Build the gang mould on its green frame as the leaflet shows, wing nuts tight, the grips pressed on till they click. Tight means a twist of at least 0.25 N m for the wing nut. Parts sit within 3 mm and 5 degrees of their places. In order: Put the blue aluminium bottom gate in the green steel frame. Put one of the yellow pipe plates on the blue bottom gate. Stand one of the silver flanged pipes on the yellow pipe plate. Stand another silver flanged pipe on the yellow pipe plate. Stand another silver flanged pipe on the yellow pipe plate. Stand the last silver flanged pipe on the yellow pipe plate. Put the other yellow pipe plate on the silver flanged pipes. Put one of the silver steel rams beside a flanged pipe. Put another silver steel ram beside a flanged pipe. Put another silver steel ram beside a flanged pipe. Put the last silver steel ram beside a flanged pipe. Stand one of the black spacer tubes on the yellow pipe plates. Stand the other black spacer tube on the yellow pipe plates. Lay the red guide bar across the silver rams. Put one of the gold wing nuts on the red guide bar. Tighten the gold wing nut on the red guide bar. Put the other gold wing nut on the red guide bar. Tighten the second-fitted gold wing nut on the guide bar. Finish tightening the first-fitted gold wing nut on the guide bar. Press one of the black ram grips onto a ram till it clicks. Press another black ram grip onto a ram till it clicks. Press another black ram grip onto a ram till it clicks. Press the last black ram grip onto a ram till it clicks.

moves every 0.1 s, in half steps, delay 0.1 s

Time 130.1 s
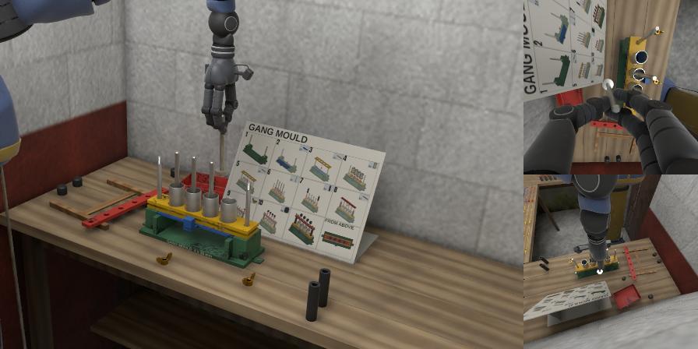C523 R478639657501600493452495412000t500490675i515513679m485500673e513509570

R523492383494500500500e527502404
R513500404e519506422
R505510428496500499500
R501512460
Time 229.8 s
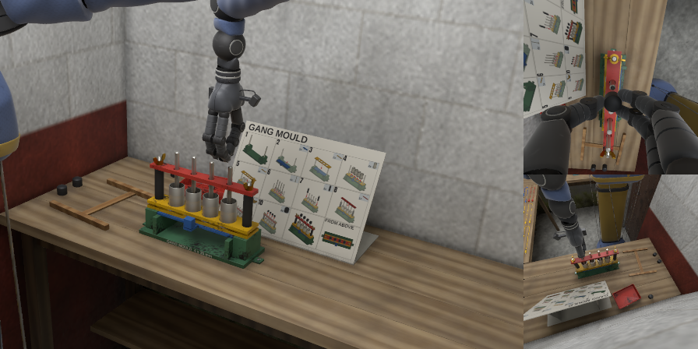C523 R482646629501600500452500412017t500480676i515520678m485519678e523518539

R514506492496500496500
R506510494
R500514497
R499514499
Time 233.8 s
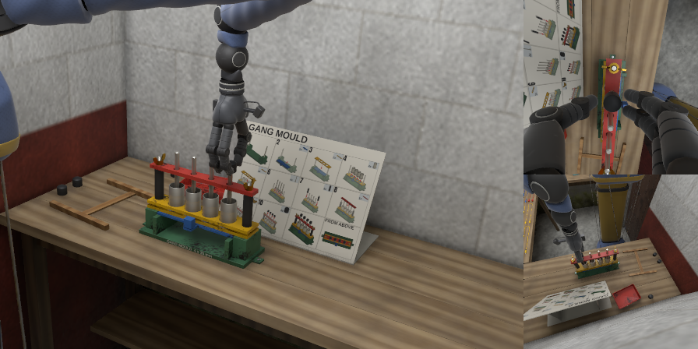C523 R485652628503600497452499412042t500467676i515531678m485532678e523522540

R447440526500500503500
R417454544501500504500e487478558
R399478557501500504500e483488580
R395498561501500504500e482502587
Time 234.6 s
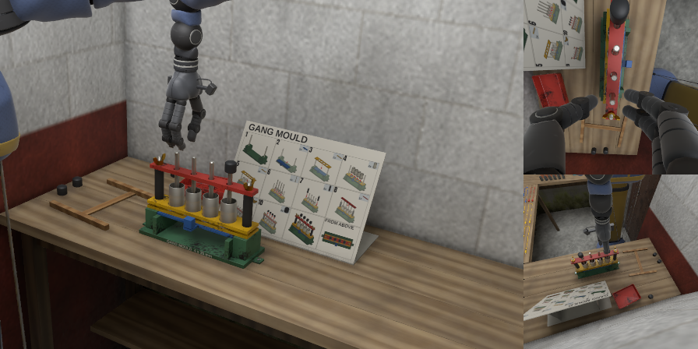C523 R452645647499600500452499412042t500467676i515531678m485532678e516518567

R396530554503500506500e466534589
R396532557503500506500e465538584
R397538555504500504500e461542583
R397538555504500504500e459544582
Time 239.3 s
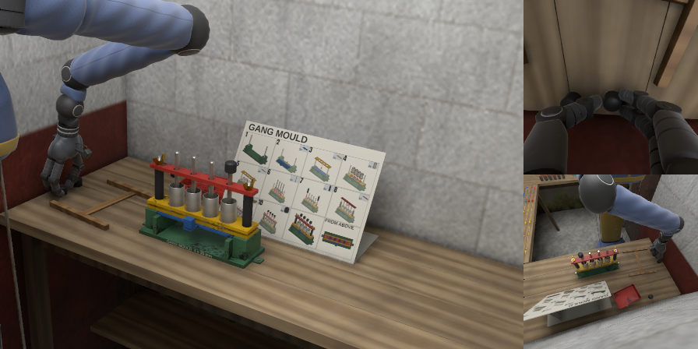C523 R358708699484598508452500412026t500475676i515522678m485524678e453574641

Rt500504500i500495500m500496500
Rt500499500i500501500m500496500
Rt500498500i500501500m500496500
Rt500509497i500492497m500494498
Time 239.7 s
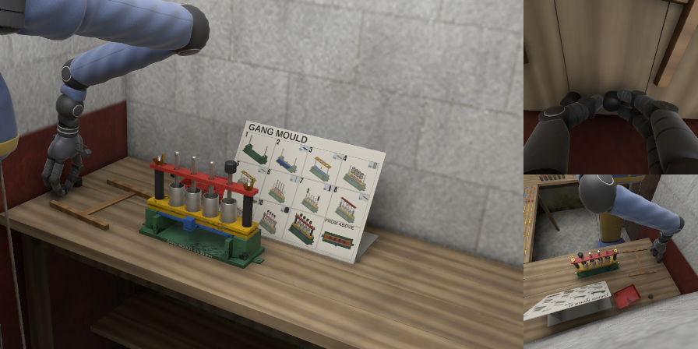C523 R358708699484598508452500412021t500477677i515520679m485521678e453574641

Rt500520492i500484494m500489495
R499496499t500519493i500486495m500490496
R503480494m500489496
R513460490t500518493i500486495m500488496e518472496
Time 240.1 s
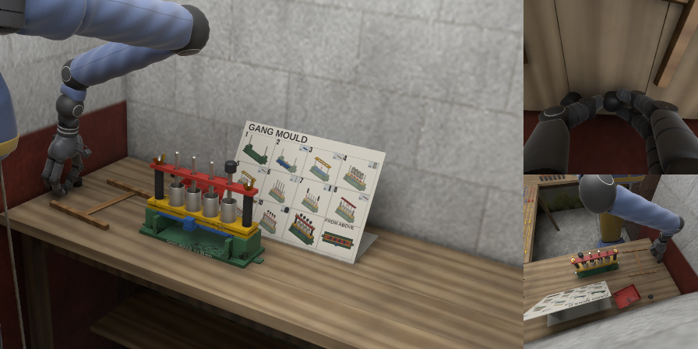C523 R358708699484598508452500412018t500478676i515519678m485519677e453574641

R536442479e545452484
R561430465
R576428454t500518493i500484494m500487495
R581426451t500521491i500482493m500485494
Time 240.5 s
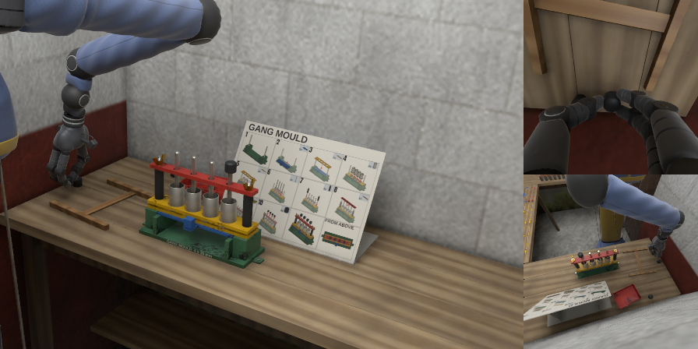C523 R365698695485598509452500412018t500479676i515519678m485519677e463565637

R587428449t500523490i500480492m500483493
R587430449t500525489m500482493e581440437
R585432450
R586432450t500524489i500479492
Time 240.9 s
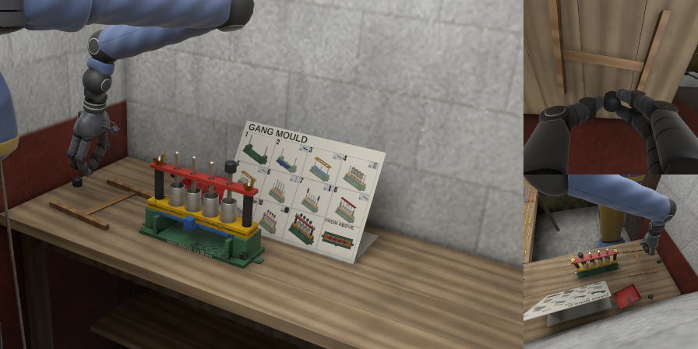C523 R384683685484598509452500412017t500479676i515519678m485519677e481553625

R588434447
R590434449e570444417
R591436447
R590436446
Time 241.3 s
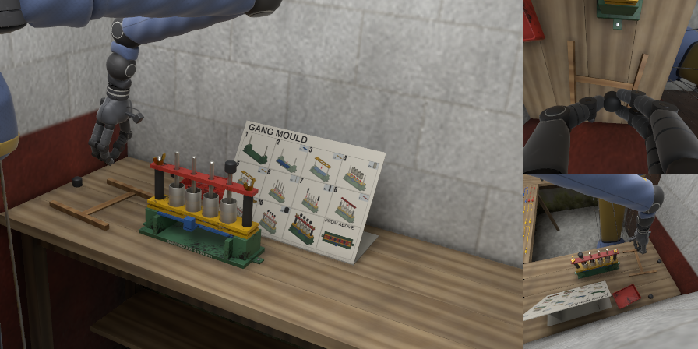C523 R402669674484598509452500412017t500479676i515519678m485519677e496542608

R590438446
R591440447e554452400
R593442446e549452396
R593442446e545458392
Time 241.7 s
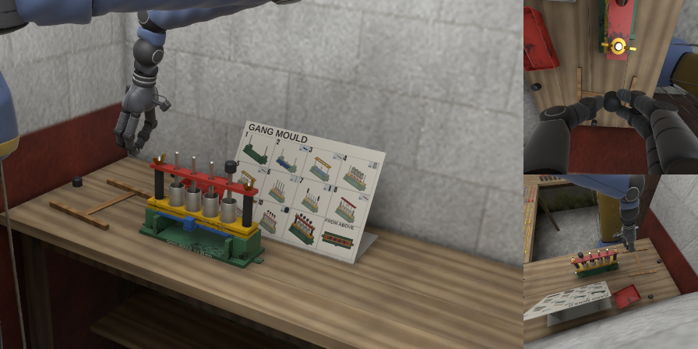C523 R422657663484598509452500412017t500479676i515519678m485519677e509531588

R594444445e540464392
R595448446e534468392
R594452445e531474386
R598460443e526482386
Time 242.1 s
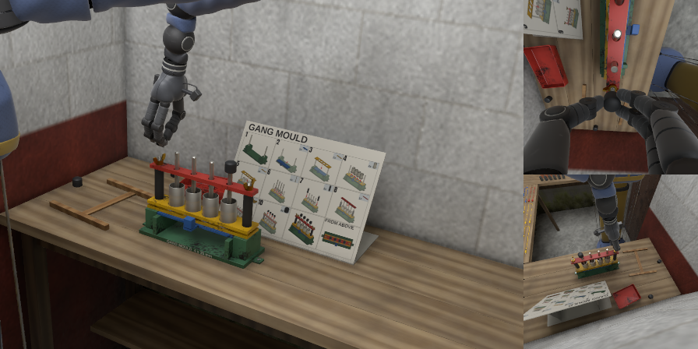C523 R442645651484598509452500412017t500479676i515519678m485519677e518523564

R600468442e523488386
R597480445e517496397
R577504456t500522490i500481492m500483493
R548524470t500518493i500484494m500487495
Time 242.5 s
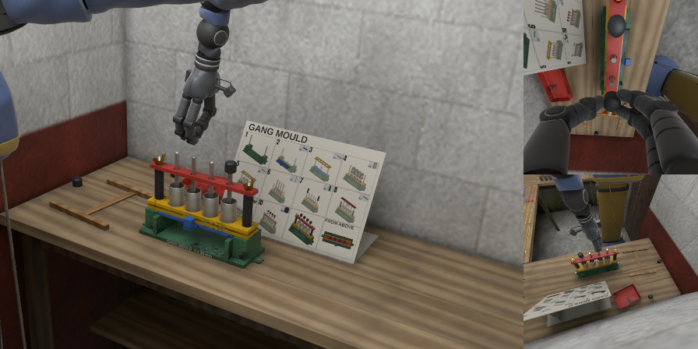C523 R463639639484598509452500412017t500479676i515519678m485519677e523520540

R521530485
R507522496t500516494i500485495m500488496
R499510501499500499500i500485494
hold
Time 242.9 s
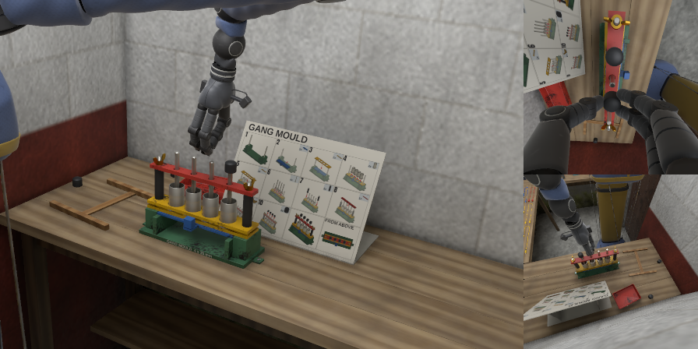C523 R471644635484598508452499412017t500479676i515519678m485519677e524523535

R496496499
R497496497
hold
hold
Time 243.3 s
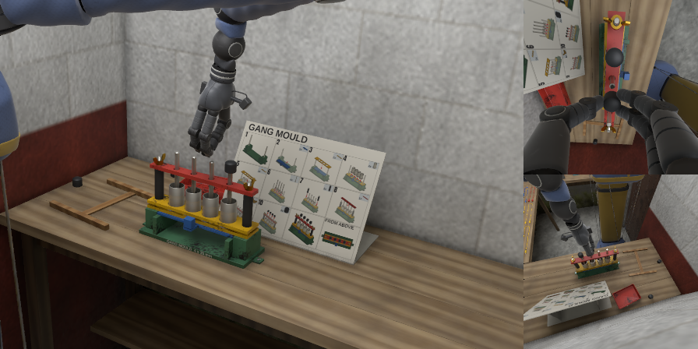C523 R471645635484598508452499412017t500479676i515519678m485519677e524523535

hold
R494496500
R494496500
hold
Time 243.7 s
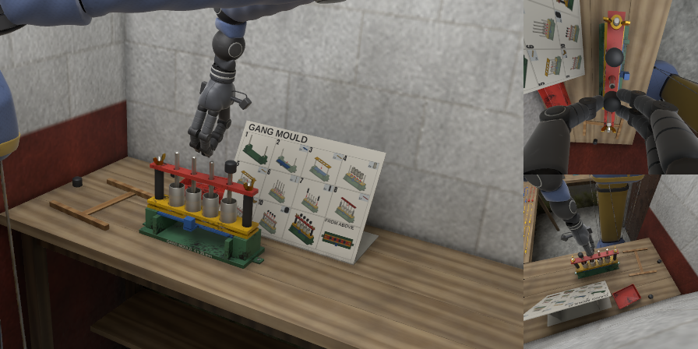C523 R471645635484598508452499412017t500479676i515519678m485519677e524523535

hold
R504502496499500499500
R513506493497500500500
R516508490496500501500
R514508492
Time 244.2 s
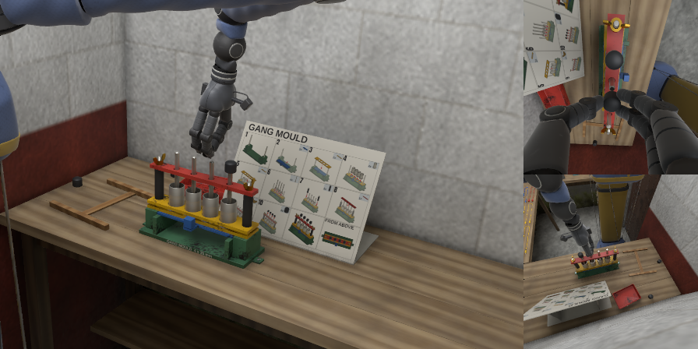C523 R472646635484599507452498412017t500479676i515519678m485519677e524523535

R507510496499500499500
R501514499499500499500
R496514499
R496514499
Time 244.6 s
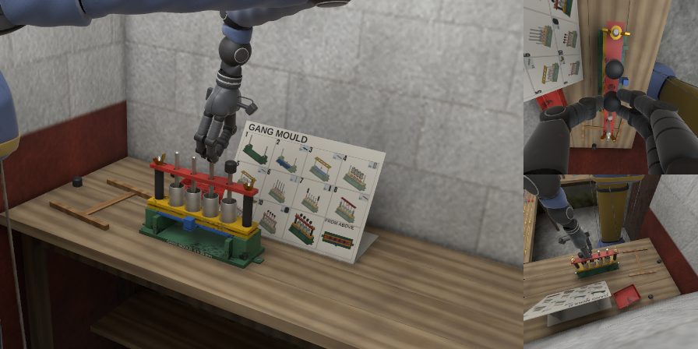C523 R475649634484599505452497412017t500479676i515519678m485519677e524525535

R497514500
R497514500
R496508499
Rt500518493i500484494m500486495
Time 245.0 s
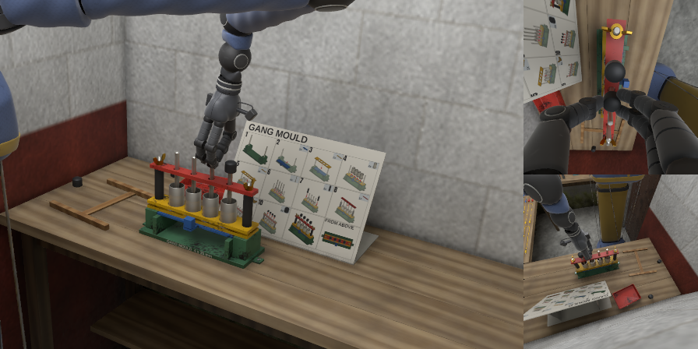C523 R474652634484599505452496412017t500479676i515519678m485519677e524527536

Rt500521491i500482493m500484494
Rt500523490i500480492m500482493
R497504500t500524489i500479491
R497508500
R499514499
R497518497
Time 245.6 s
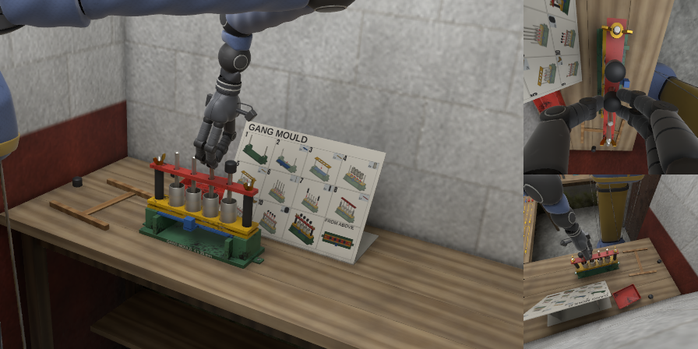C523 R474652634484599505452497412017t500479675i515519678m485519677e524527536

R497520497
R497520497
R497518497
R497506497
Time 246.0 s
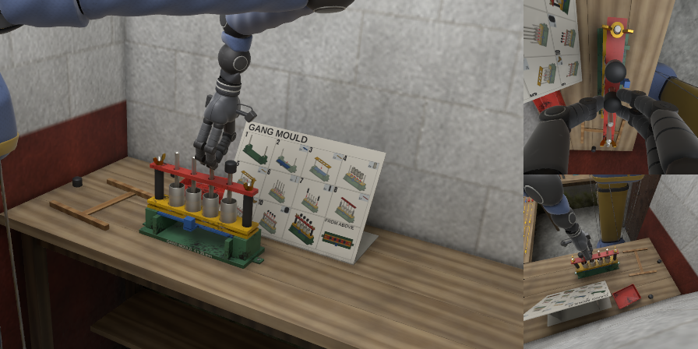C523 R474653634484599505452497412016t500480675i515519677m485519677e524528536

R497494497
R497490497
R496488499
R496490499t500519492i500483494m500485495
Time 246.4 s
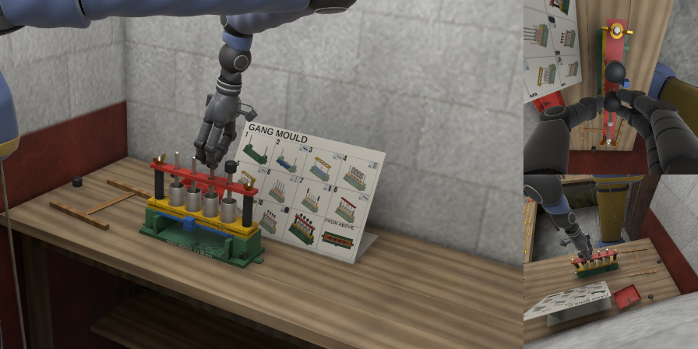C523 R475652634484599505452496412017t500479675i515519678m485519677e524527535

R496496499m500486495
R496502499t500522491i500481493m500484494
R497504500t500524489i500479491m500481492
hold
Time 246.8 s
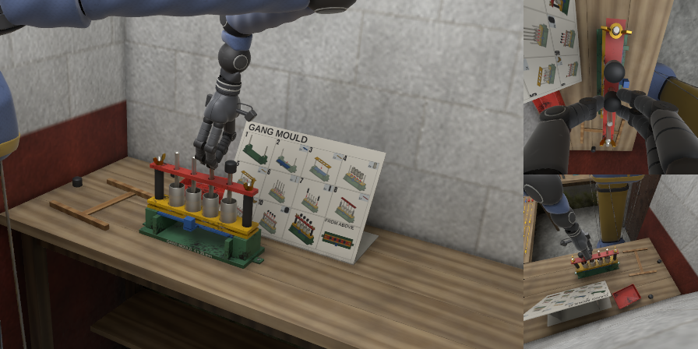C523 R474652634484599505452497412017t500480675i515519678m485520677e524527535

Rt500521491i500481493m500483494
Rt500524489i500479492m500482493
hold
Rt500518492i500484494m500486495
Rt500506498i500495499m500495499
Rt500499500i500501500m500501500
Rt500498500i500502500m500502500
Rt500497500i500503500m500503500
Rt500496500i500504500m500504500
Rt500490500i500512499m500510500
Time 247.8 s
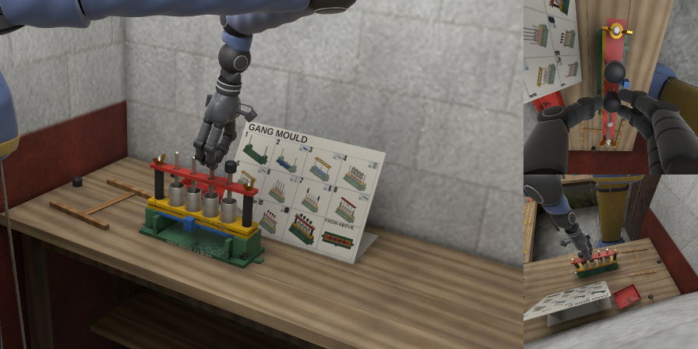C523 R474652634484599505452497412023t500476676i515522678m485522677e524528536

Rt500491501i500510500
Rt500494501i500507500
hold
R494492500
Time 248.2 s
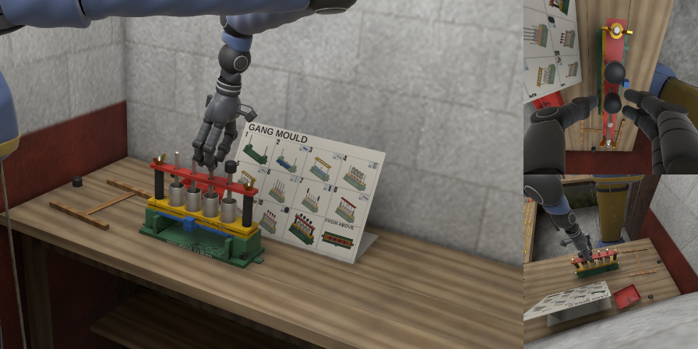C523 R474653634484599505452497412041t500467676i515531678m485531677e524528536

R490468504
R480444511m500500501
R450444535
R420460556e489480575
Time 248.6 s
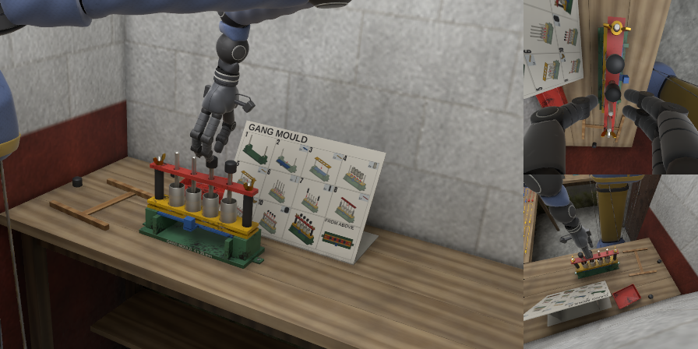C523 R472645635484599505452497412042t500467677i515531678m485532678e524525536

R403484572500500500500e483490600
R399506576e477502611
R400522572e473516613
R402526571e472524606
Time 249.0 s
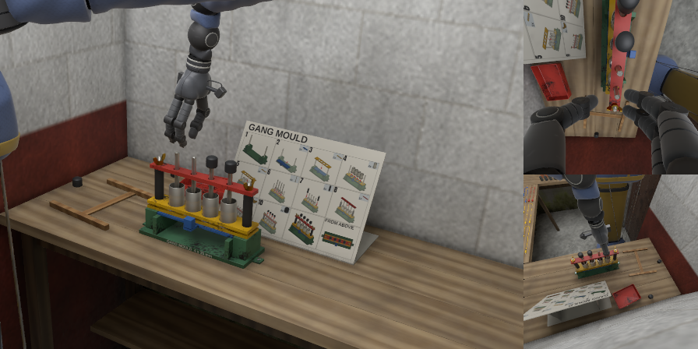C523 R452644650484599505452497412042t500467677i515531678m485532678e520522556

R404532568503500500500e468530601
R403536567e463532600
R404538568503500500500e458534600
R404540568e451540601
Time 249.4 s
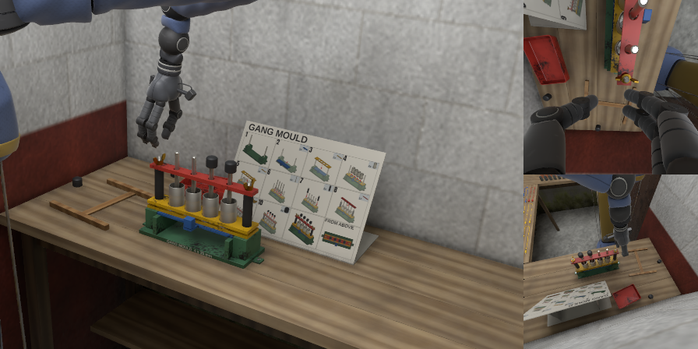C523 R433651665484599505452497412042t500467677i515531678m485532678e512527580

R404540568503500500500e446540597
R404544568e444542594
R409548567e444546588
R410546568e437546587
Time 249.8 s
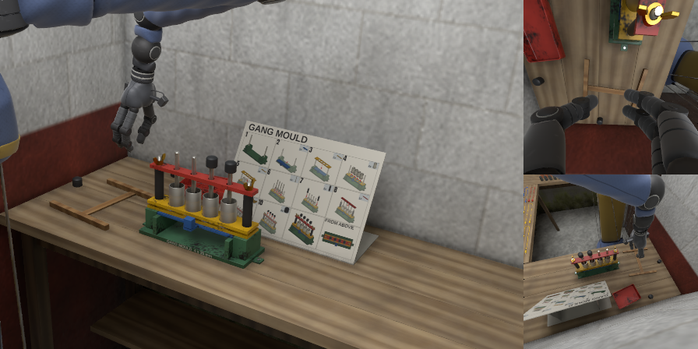C523 R413661679484599506452497412042t500467677i515531678m485532678e501535602

R409554564503500500500e432552583
R409552564e428550578
R410552565e426550573
R410556565e420548573
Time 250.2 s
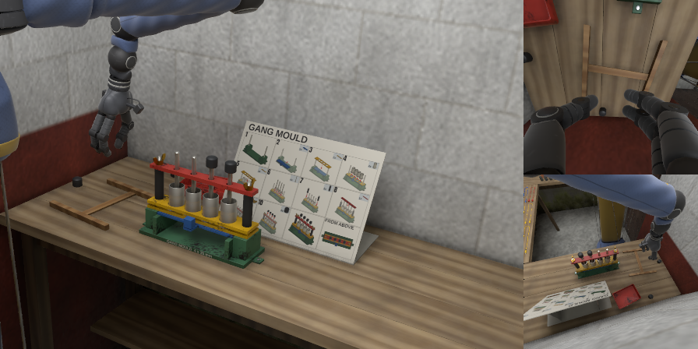C523 R395672693484599506452498412042t500467677i515531678m485532678e486544620

R411558564504500499500e419554565
R411560564e414558561
R417556564e416548554
R421564557
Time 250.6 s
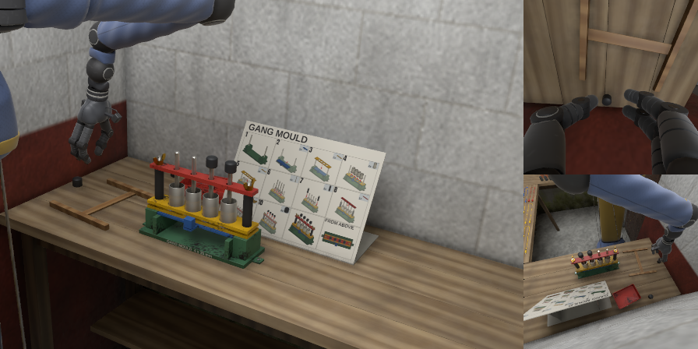C523 R376684707484599507453498412042t500467677i515531678m485532678e468554635

R437556544
R457544531
R480526514
hold
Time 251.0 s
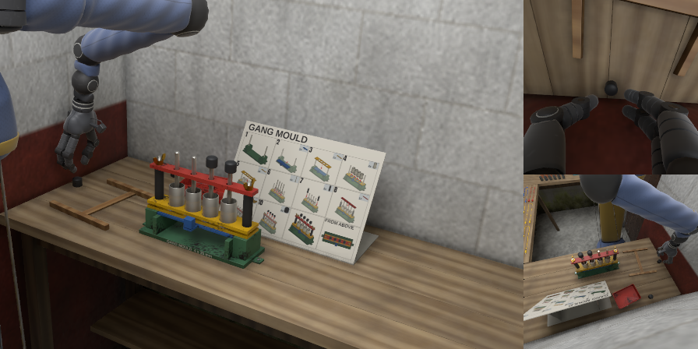C523 R365695716485599507453499412042t500467677i515531678m485532678e452563644

hold
hold
hold
hold
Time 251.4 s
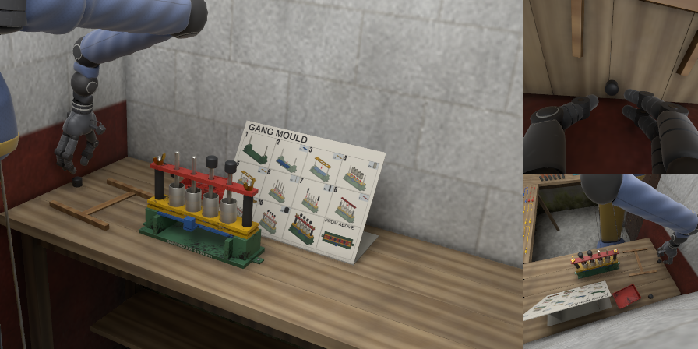C523 R365696716485598508452499412042t500467677i515531678m485532678e452564644

hold
R499498499
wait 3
R499520499
R499540499501500499500
R499546499
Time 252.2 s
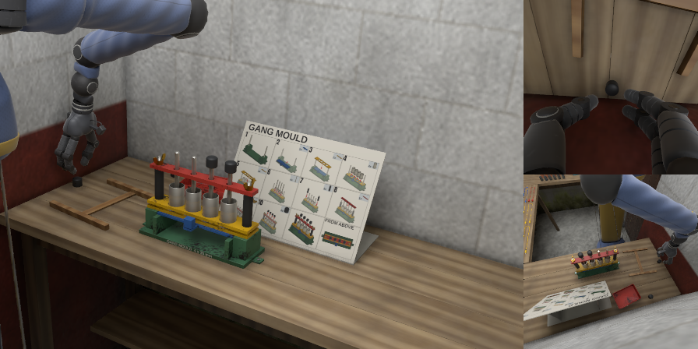C523 R365697716485598508452500412042t500467677i515531678m485532678e451565644

R500540500
R499534499
R497526497
R497512500
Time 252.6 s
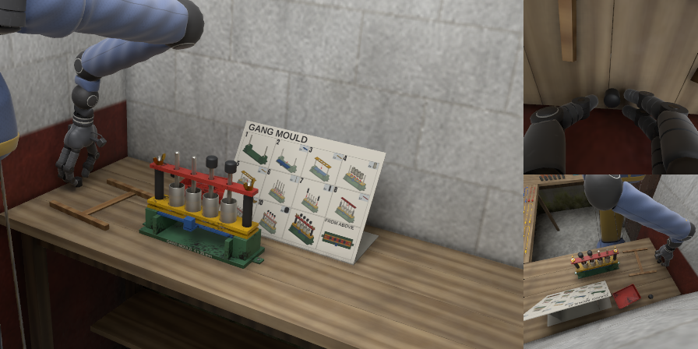C523 R365706716485599508453500412042t500467677i515531678m485532678e450571643

hold
R497498500
hold
Rt500504500i500496500m500495500
R499498499t500505500i500495500m500494500
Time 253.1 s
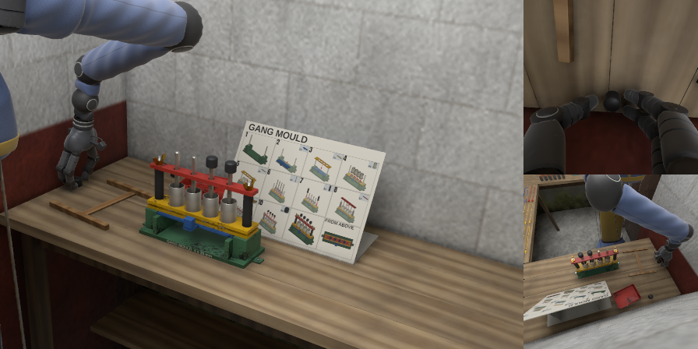C523 R365708716485599508452500412042t500467677i515531678m485532678e449573643

Rt500505500m500494500
Rt500505500i500495500m500494500
Rt500505500i500495500m500494500
Rt500505500i500495500m500494500
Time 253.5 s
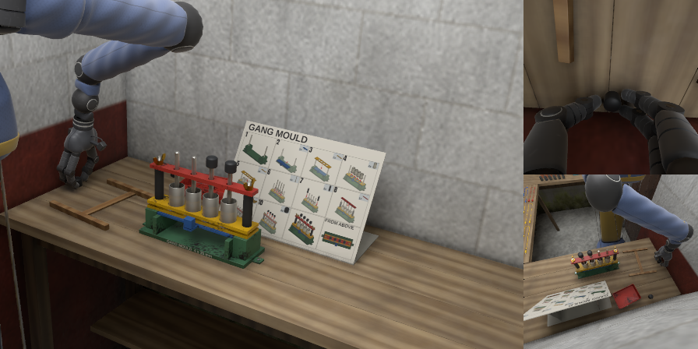C523 R365708716485599508452500412029t500473677i515526678m485524678e449573643

Rt500505500i500495500m500494500
Rt500505500i500495500m500494499
Rt500499500i500495500m500499499
Rt500505498i500497499m500495498
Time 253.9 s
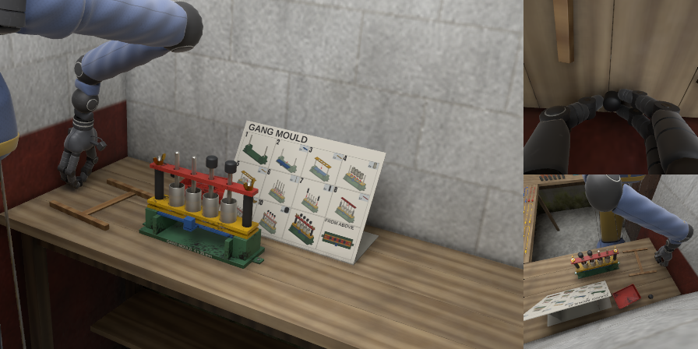C523 R365708716485599508452500412021t500477677i515521678m485520679e449573643

Rt500515494i500490496m500487495
Rt500525489i500484493m500481493
R499496499t500520492i500487495m500485495
R503480494
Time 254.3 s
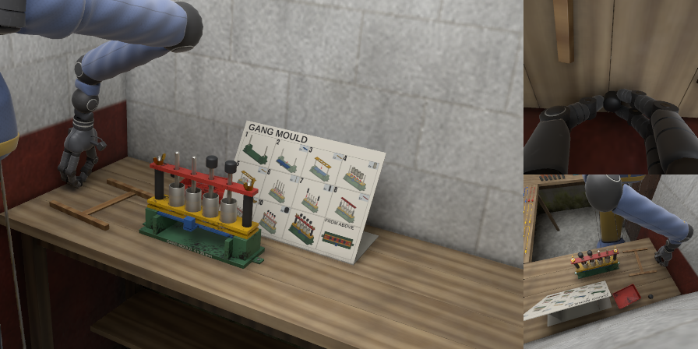C523 R365708716485599508452500412017t500479676i515519678m485519678e449573643

R511460489t500518493m500485495
R534442472e550460479
R556432454t500519492i500486495m500484494e575446466
R571428441e587446454
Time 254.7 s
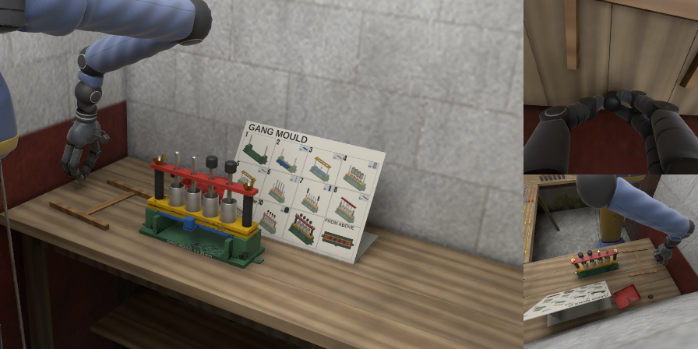C523 R370700712485599509452501412018t500479676i515519678m485519678e455568641

R576428437t500522491i500484494m500482493e590448446
R580428436t500525489i500482493m500480492e591444439
R579432435t500526488i500481492m500479491e586450436
R580432436e580452433
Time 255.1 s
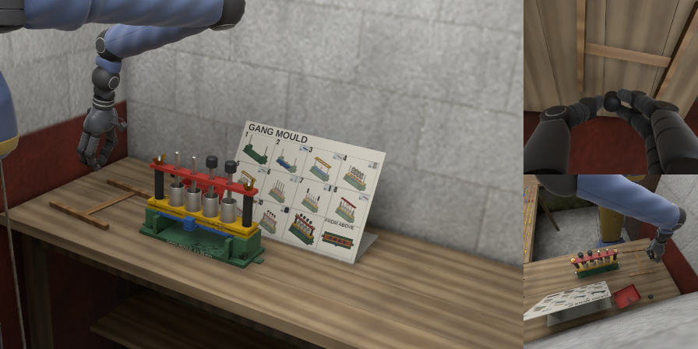C523 R386685699485598510452501412017t500479676i515519678m485519678e474556630

R580432436e580448427
R583436433e576450423
R581436432
R584432435
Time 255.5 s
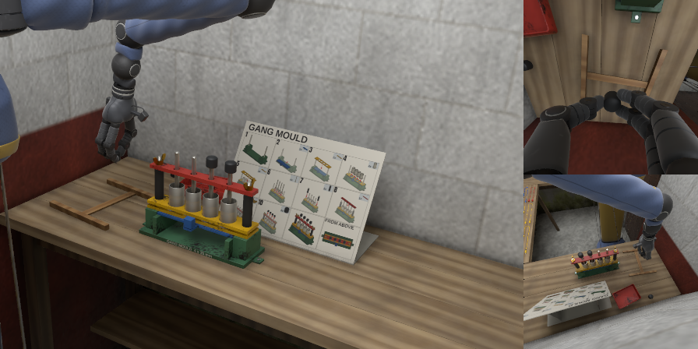C523 R404671685485598509452501412017t500479676i515519677m485519678e490545615

R581442432e569454408
R583438433e561450405
R583440433497500500500e558454402
R586444430e555464393
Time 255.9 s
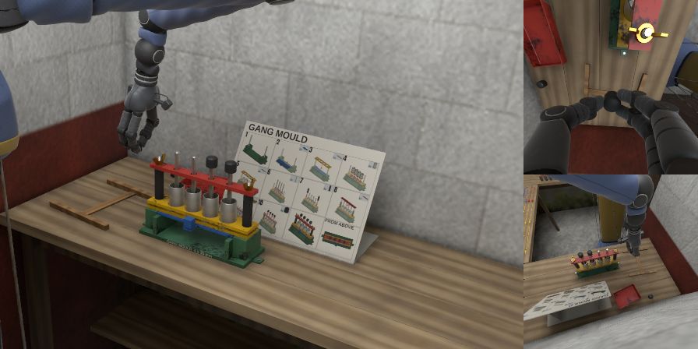C523 R422659671485598509452501412017t500479676i515519677m485519678e505534596

R586440433e549458393
R584452429e544468390
R589446430e541466382
R587460426e535478382
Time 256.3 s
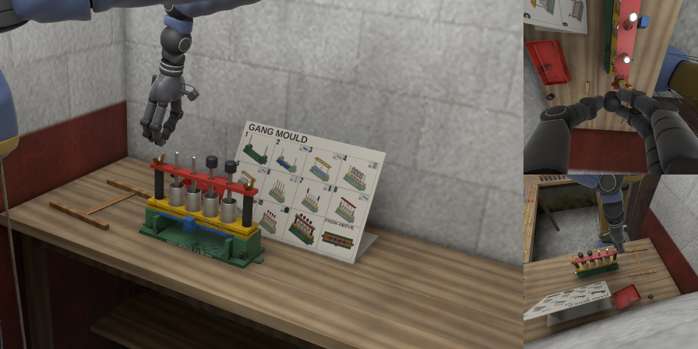C523 R440647657485598509452501412017t500479676i515519677m485519678e515526573

R584464432e528484389
R567482446e519492414
R547502462
R526512481
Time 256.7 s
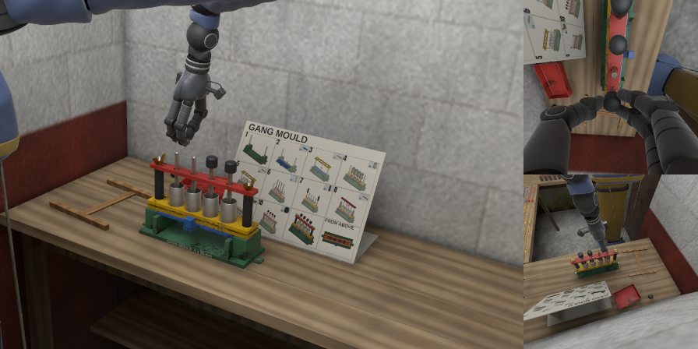C523 R456642644484598509452500412017t500479676i515519677m485519678e521522550

R509514492t500520491i500485494m500483493
Rt500517493i500487495m500485495
R497500500
Rt500518493
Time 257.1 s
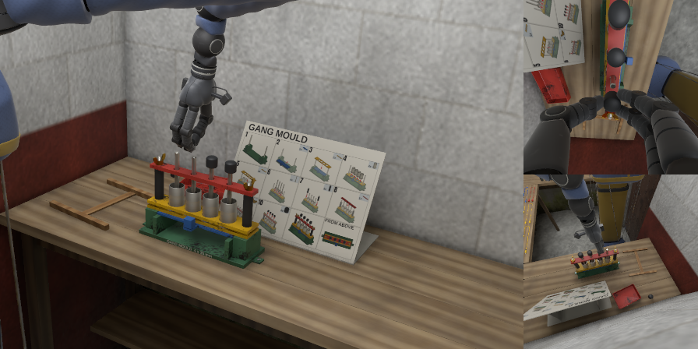C523 R459645642485598508452500412017t500479676i515519677m485519678e522523547

R497498497
hold
hold
R496496501
hold
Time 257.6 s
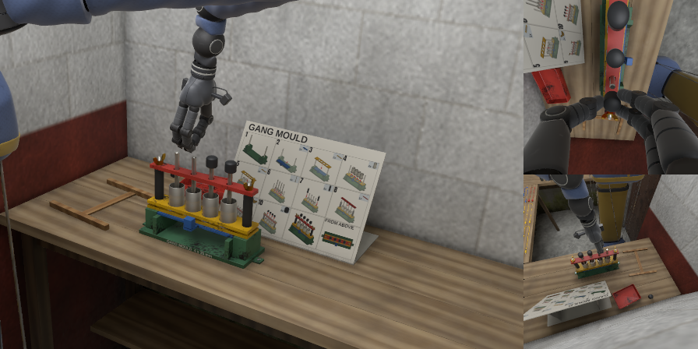C523 R459645642485598508452500412017t500479676i515519678m485519678e522523547

hold
hold
R503502494499500501500
R511508492496500501500
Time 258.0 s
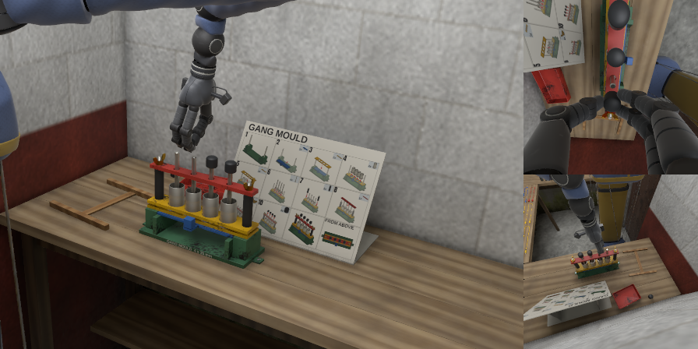C523 R459645642485598508452500412017t500479676i515519678m485519678e522523547

R516510490496500501500
R513508493496500501500
R506510494
R499514499
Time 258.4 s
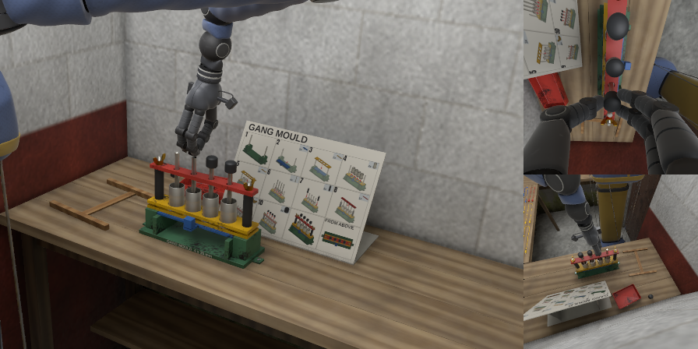C523 R462647640483598505452496412017t500479676i515519678m485519678e523525546

R496516499
R497514500
R497514500
R497514500
